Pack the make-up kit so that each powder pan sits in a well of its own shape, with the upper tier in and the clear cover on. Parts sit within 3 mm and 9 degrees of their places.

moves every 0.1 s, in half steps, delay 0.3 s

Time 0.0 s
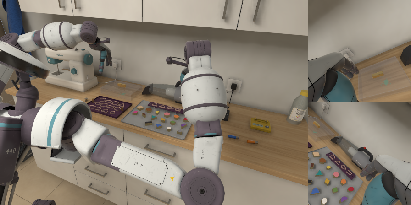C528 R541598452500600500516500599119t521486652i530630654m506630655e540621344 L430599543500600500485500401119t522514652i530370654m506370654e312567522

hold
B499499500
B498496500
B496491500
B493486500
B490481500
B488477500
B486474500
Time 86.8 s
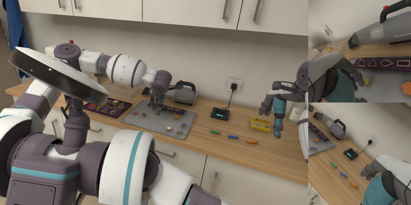C528 R611598399500600500516500599119t521486652i530630654m506630655e603622293 L514641487502600502534501406027t522466653i534418654m509419654e409568474

L586502449498470501500e614518454
L567500460500476500500e588514460
L542502477500484500500
L523506487
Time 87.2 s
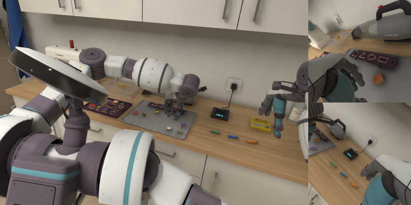C528 R611598399500600500516500599119t521486652i530630654m506630655e603622293 L532641475501600501556500417027t522466653i534418654m509419654e438571466

L507508496500498500500
L502510499
L500508500
hold
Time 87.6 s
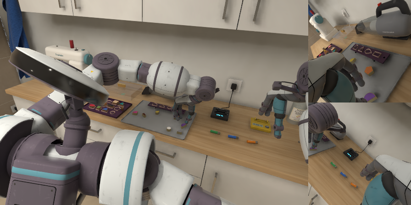C528 R611598399500600500516500599119t521486652i530630654m506630655e603622293 L545642468500600500568500426027t522466653i534418654m509419654e452574460

hold
hold
L502508503
L507516508
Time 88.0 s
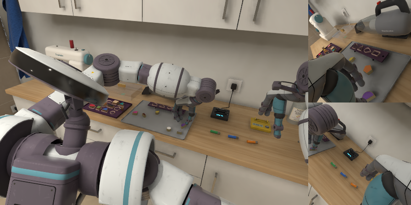C528 R611598399500600500516500599119t521486652i530630654m506630655e603622293 L545643467500600500568500427027t522466653i534418654m509419654e452575460

L507528508
L505532504
L501528502
L500516500t500498500m501501500
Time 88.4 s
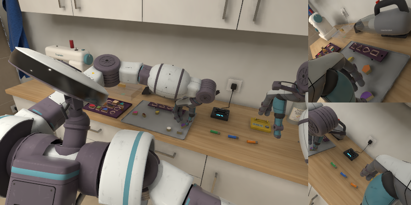C528 R611598399500600500516500599119t521486652i530630654m506630655e603622293 L546645468500600500568500426027t522466653i534418654m509419654e453576460

L500508500t500495500i500503500m501504500
L500504500t500495500
Lt500495500i500503500m500504500
Lt500496500i500503500m500505500
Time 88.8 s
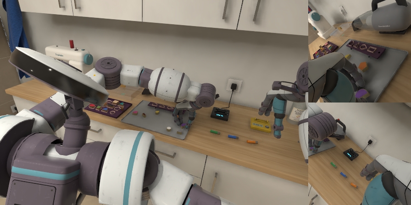C528 R611598399500600500516500599119t521486652i530630654m506630655e603622293 L546650469500600500568500426027t522465653i534418654m509419654e453579461

Lt500496500i500503500
Lt499500500i500503500m499500500
Li500503501
L500500500i500504501m500499500
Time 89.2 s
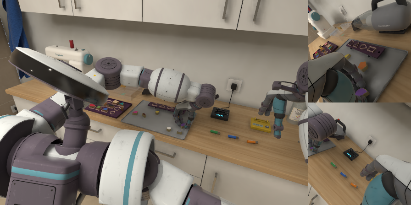C528 R611598399500600500516500599119t521486652i530630654m506630655e603622293 L546651469500600501568500426016t522460653i534422654m509424655e453579461

L500494500i500505500
L500484500t501496499i500502499m500501499e502484495
L497466502t501490497i499503498m500504498
L490454503502502499500t502485496i499504498m499506498
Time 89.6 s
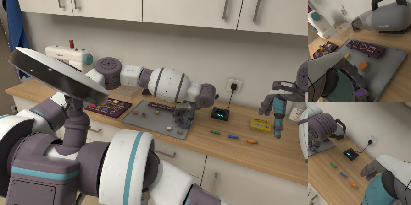C528 R611598399500600500516500599119t521486652i530630654m506630655e603622293 L546651469500600500568500426016t521460654i534425655m509424655e453579461

L471456514500508500500i499506498
L451470527500514500500t501488497
L424484545500522500500i499507498m500506498e405474539
L404494554500528500500t502487496i498508498m500506497e381476546
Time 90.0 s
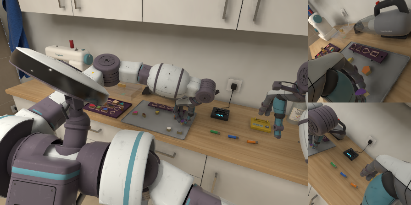C528 R611598399500600500516500599119t521486652i530630654m506630655e603622293 L546645469500600501568501426013t521458653i534425654m509425654e452575461

L392498561498530501500t502485495i498508497m500507497e365480546
L388500562498532501500t502484495i498509497e362488540
L388500562498532501500e356490533
L388500562500532500500e353494525
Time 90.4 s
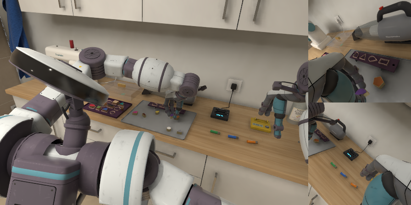C528 R611598399500600500516500599119t521486652i530630654m506630655e603622293 L532641477500600501556501417012t521458653i534426655m509425654e435570467

L388500562500532500500e351500517
L388500562500532500500e349504509
L388500562500532500500e347510501
L388498562500532500500e347514492
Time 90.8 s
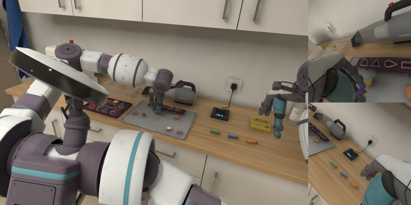C528 R611598399500600500516500599119t521486652i530630654m506630655e602622293 L507641491500600501534501406012t521457653i533426654m509425654e406568475

L390500562499532498500e349520484
L390498562499532498500e353522475
L388498562500532500500e361526468
L388500562500532500500e367532462
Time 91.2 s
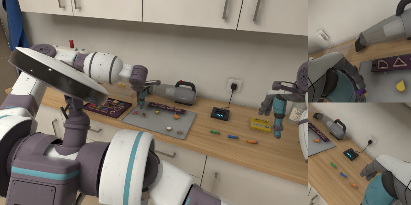C528 R611598399500600500516500599119t521486652i530630654m506630655e602622293 L484641504500600501511501401012t521457653i533426654m509425654e376570475

L388500562499532498500e372532455
L390500562499532498500e381534452
L392500561500530500500e396538453
L399500557500528500500e410534454
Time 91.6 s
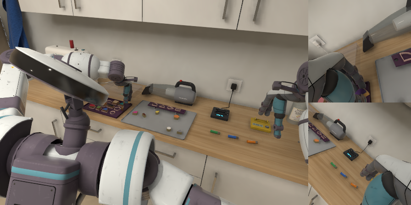C528 R611598399500600500516500599119t521486652i530630654m506630655e602622293 L462641517500600501488501401012t521457653i533426654m509425654e348575469

L413502549500524500500e430530461
L433502540501520497500e447520468
L459510525501514497500
L477520513
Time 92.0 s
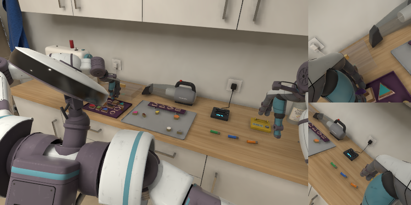C528 R611598399500600500516500599119t521486652i530630654m506630655e602622293 L441641528500600500468500405012t521457653i533426654m509425654e326582460

L491526505500502500500
L498524501t501489497i499506498m500505498
L500514500
L500508500
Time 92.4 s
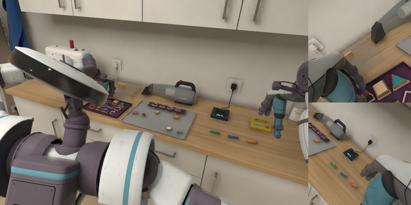C528 R611598399500600500516500599119t521486652i530630654m506630655e602622293 L433643533501600500460501408012t521457653i533426654m509425654e318586455

hold
hold
hold
L501500497502500503500
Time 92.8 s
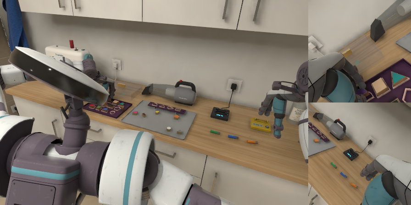C528 R611598399500600500516500599119t521486652i530630654m506630655e602622293 L433646533501600501460501408012t521458653i533426654m509425654e318587456

L503500496503498505500
L503502496
L502504499
L500512500501500502500
L500518500
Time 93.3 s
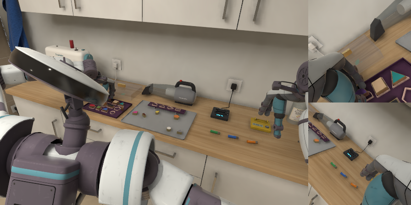C528 R611598399500600500516500599119t521486652i530630654m506630655e602622293 L433646533499600502460501408012t521458653i533426654m509425654e319587456

L500518500
L500512500t500492498i499504499m500504499
Lt500497499i500502499m500501499
L499504498t500501500i500499500m500499500
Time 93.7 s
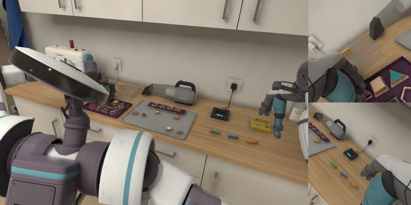C528 R611598399500600500516500599119t521486652i530630654m506630655e602622293 L433648533498600502461501408012t521458653i533426654m509425654e319588456

hold
Li500499500m500499501
L500496500t500501500i500499500m500498501
L500486500t500502500i500496500m500496501
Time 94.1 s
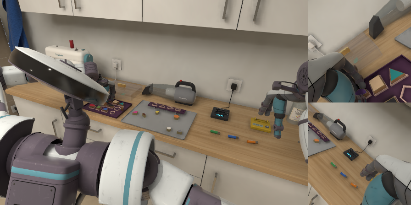C528 R611598399500600500516500599119t521486652i530630654m506630655e602622293 L433649533498600503461502408014t521459653i534425654m509425654e319588457

L504470500500502500500t500504500i500496500m500494500e503482498
L513458495500504500500t500501500i500499500m500499500e506476499
L536462487498512501500t500504500i500497500m500497500e518476508
L562476477498520501500t500506500i500494500m500494500e529486518
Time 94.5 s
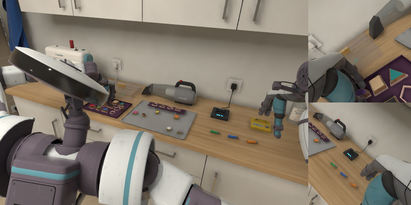C528 R611598399500600500516500599119t521486652i530630654m506630655e602622293 L433648533498600502461501408018t521461653i534423655m509423654e319588456

L591490465497530499500t500508500i500492500m500493500e543488528
L612498458497538499500e558498538
L621498455499542498500e566496541
L625502453499542498500e572500542
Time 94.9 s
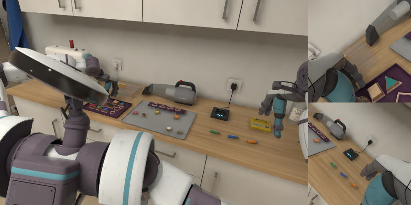C528 R611598399500600500516500599119t521486652i530630654m506630655e603622293 L440641530498600502453501411026t521465653i534419654m509418654e322584458

L624498451499542498500e578498541
L626500450499542498500e582502541
L625502453499540498500e589506540
L625502453499542498500e592510538
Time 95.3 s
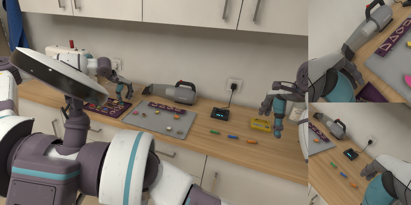C528 R611598399500600500516500599119t521486652i530630654m506630655e603622293 L463641521498600502431500427037t521471653i534413655m509413654e335583466

L623500454499542498500e596516536
L625498453499542498500e598518532
L624500451498540497500e605520528
L624502451499540498500e610526525
